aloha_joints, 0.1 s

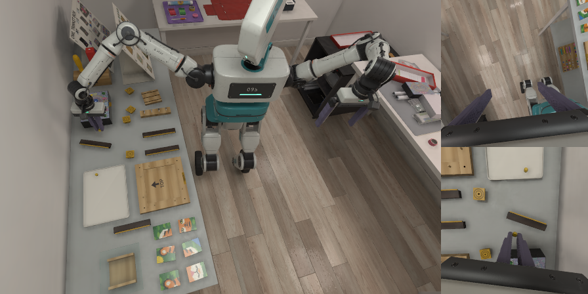R joints 26 126 -75 83 -47 58 -49, 141 -714 98, 0 0 -100, -2 -100 0, 13. L joints -18 140 49 88 139 -106 35, 379 276 425, 0 0 -100, 0 -100 0, 128. Torso joints 308. Base. Camera 881 -296 1121, -50 14 -85, 10 99 10
[-0.312, 2.449, 0.847, 1.530, 2.422, -1.857, 0.609, 1.00, 0.462, 2.192, -1.307, 1.457, -0.812, 1.017, -0.853, 0.10, 0.308, 0.000, 0.000, 0.000]

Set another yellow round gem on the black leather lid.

[-0.312, 2.449, 0.847, 1.530, 2.422, -1.857, 0.609, 1.00, 0.497, 2.208, -1.379, 1.427, -0.781, 1.019, -0.871, 0.09, 0.308, 0.000, 0.000, 0.000]
